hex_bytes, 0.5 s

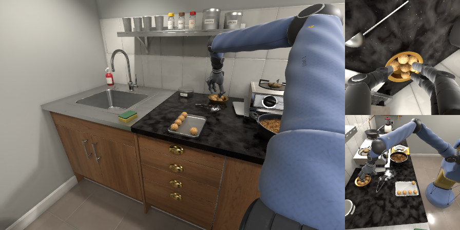R 311 333 1038, 19 90 39, -42 -28 86, 44, tips 0 -34 177, 15 33 178, -15 33 179. Base. Head -43 26. Camera 422, 0 44 90, 100 0 0

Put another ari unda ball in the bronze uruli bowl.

C9B5F559C74A9394D1B51800800800800800800800800800800800800800800
